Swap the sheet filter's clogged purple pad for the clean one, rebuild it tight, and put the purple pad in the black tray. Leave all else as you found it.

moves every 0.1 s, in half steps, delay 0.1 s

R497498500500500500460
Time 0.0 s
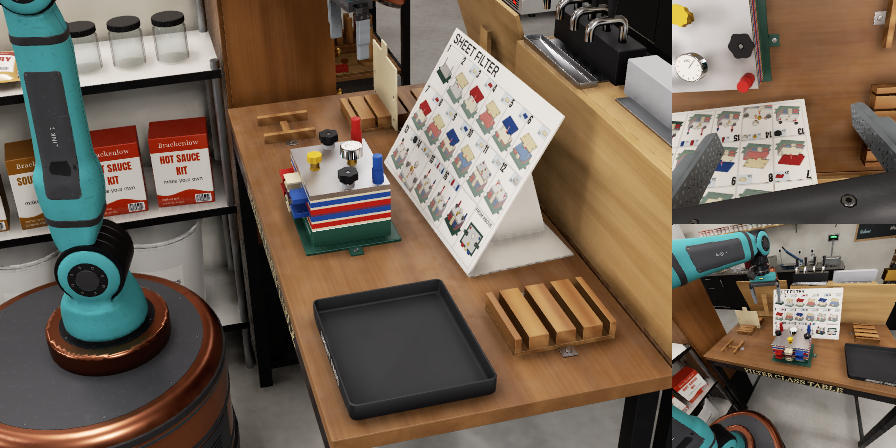C531 R498655655500600500461500592110

R496500498500510500460
R495502497500524500460
R493508492500550500468
R489514488500578500500
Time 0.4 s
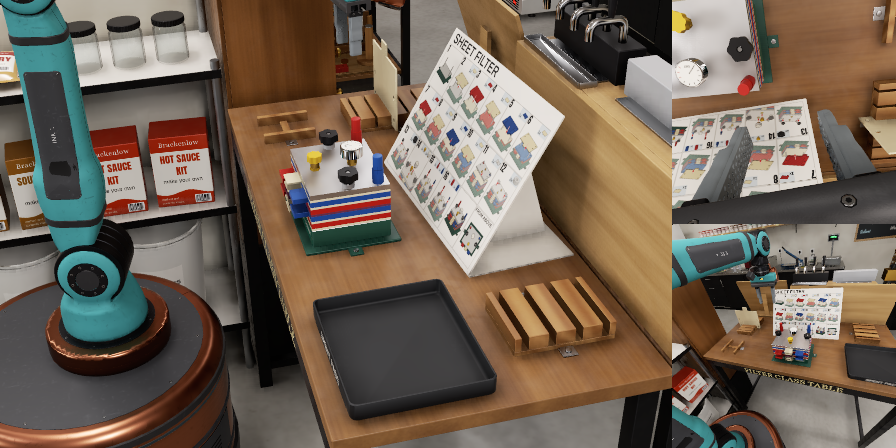C531 R498655655500600500468500595047

R488518484500604500500
R486522481500620500500
R484524479500628500500
R483526480500632500500
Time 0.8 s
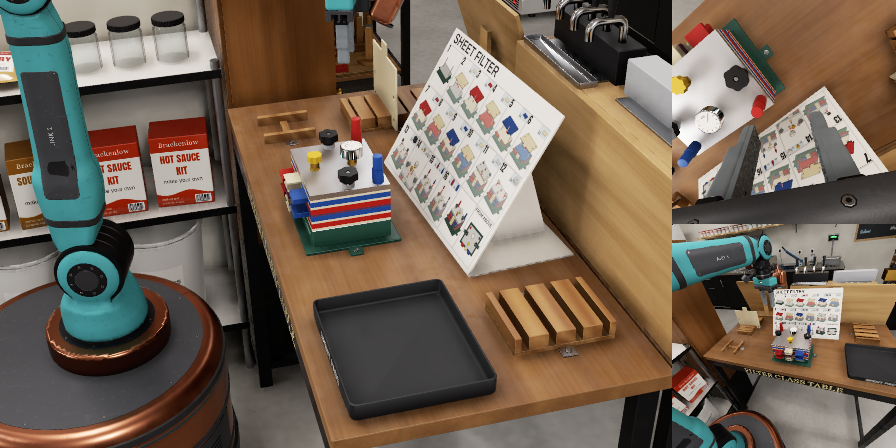C531 R497659652500600500525500597044

R484526479500634500500
R484526479500634500500
R484524479500634500500
R483524480498634501500
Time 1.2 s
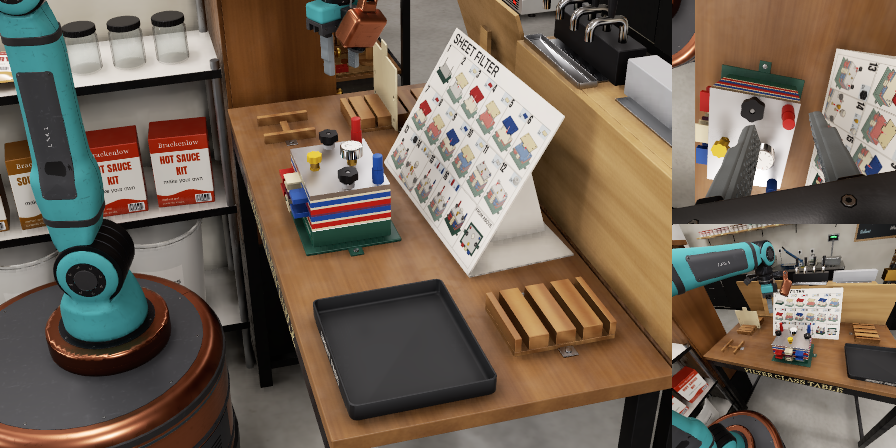C531 R494663648500600501585500552044

R484524479498634501500
R484526479498634501500
R484526479500634500500
R484526479500634500500
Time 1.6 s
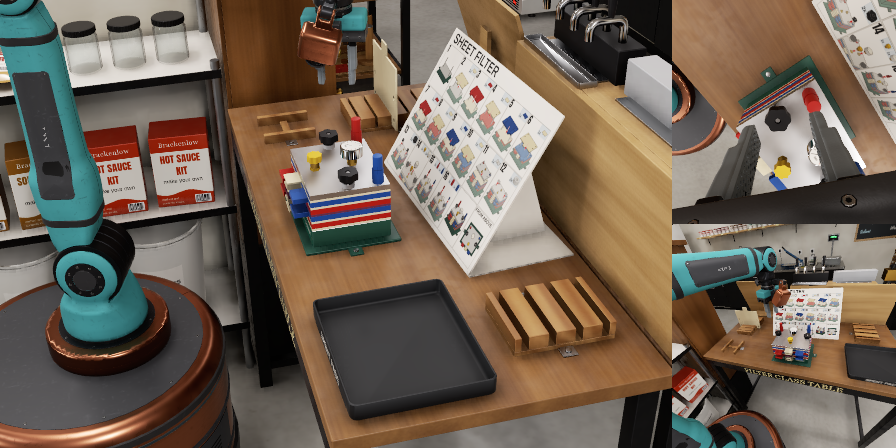C531 R492668645500600500598500478044

R484526479500634500500
R484526479500634500500
R486522481500622500500
R487518482500606500500
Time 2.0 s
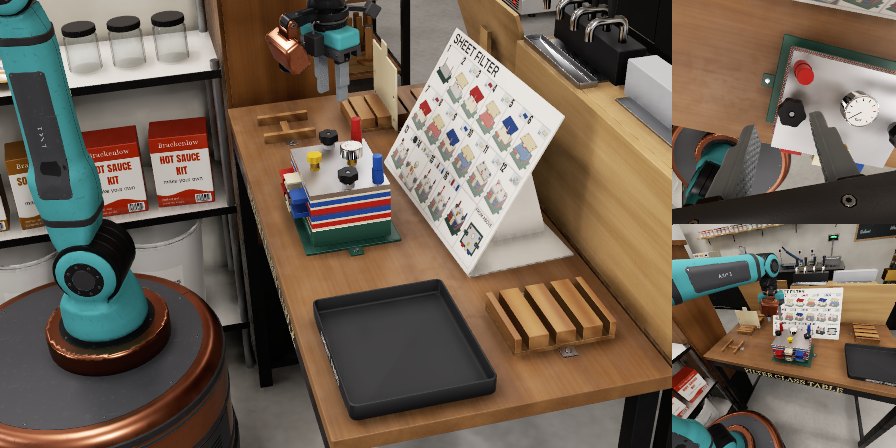C531 R490673641500600500555500417044

R489512488500578500500
R493508492500552500500
R495504497500528500500
R496502498500514500500
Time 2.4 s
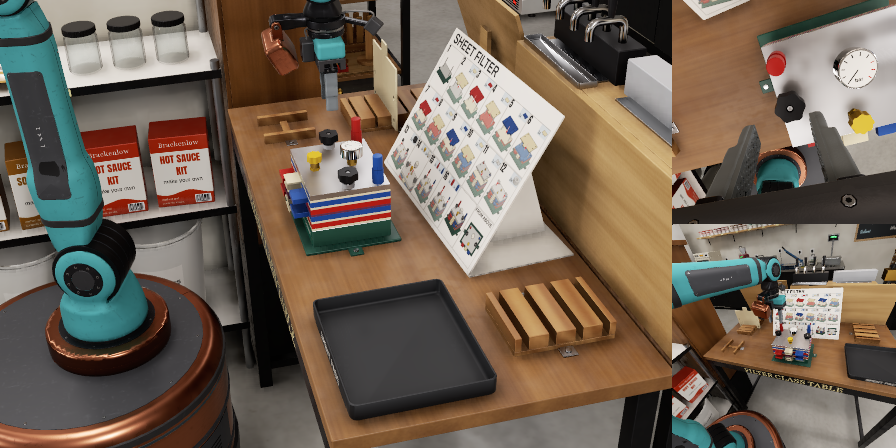C531 R489675639500600500515500401044

hold
hold
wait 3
R497496500
R496494501
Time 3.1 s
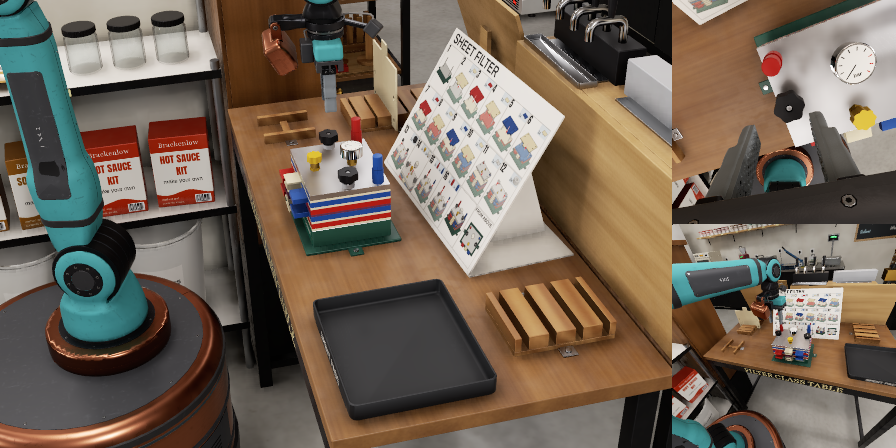C531 R488675639500600500511500401044

hold
hold
hold
R497502500
R495522497
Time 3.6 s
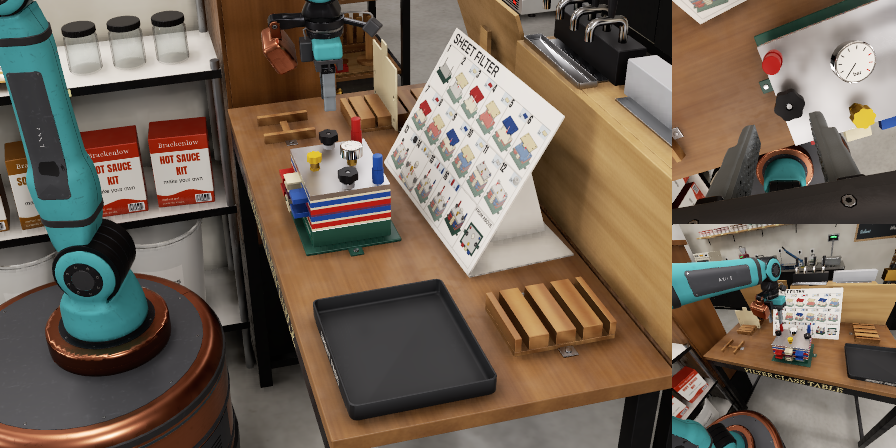C531 R488675639500600500511500401044

R493546495
R492568494500502500500
R493578492
R493574495
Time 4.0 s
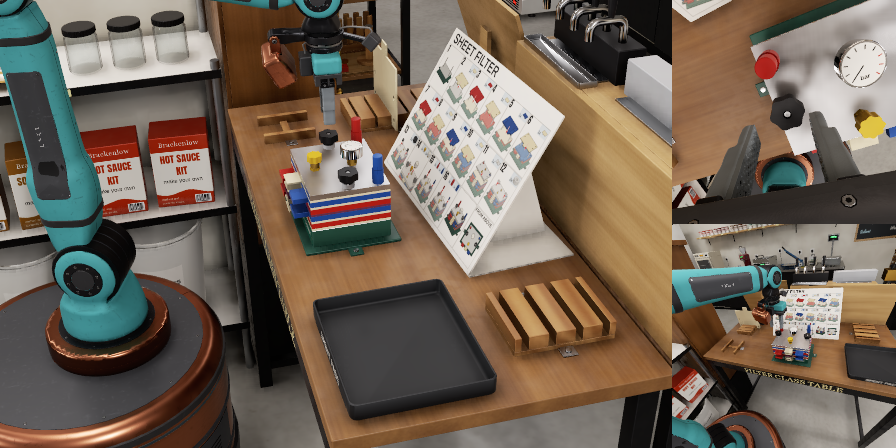C531 R488683638500600500511500401044

R495560497
R497536500
hold
hold
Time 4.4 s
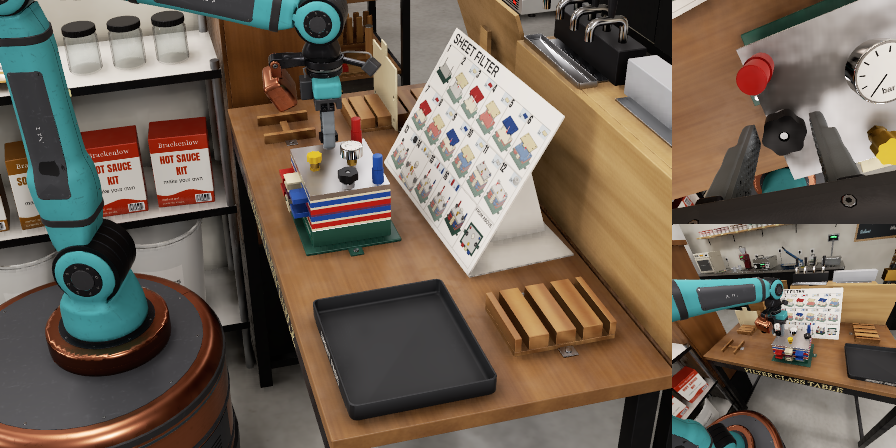C531 R487693638500600500510500401044

hold
hold
R497498500500500500460
R497498500500500500460
R496498501500500500466
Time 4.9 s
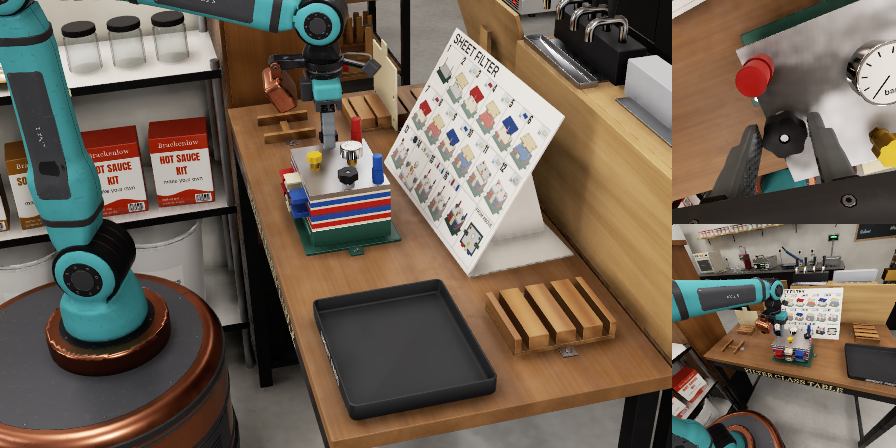C531 R487693638500600500510500401034

hold
R497498500500476500500
R497498500500432500500
R498498501500392500500
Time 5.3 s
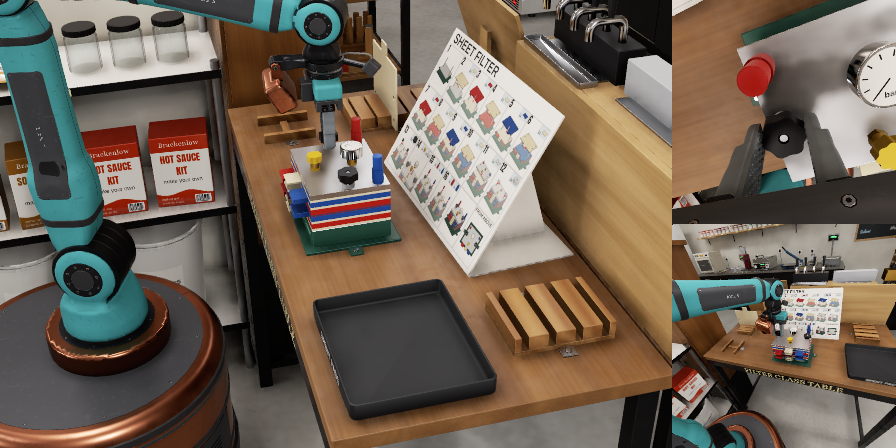C531 R487693638500600500516500401034

R497498503500368500500
R497498503500360500500
R497498503500358500500
R497498503500358500500
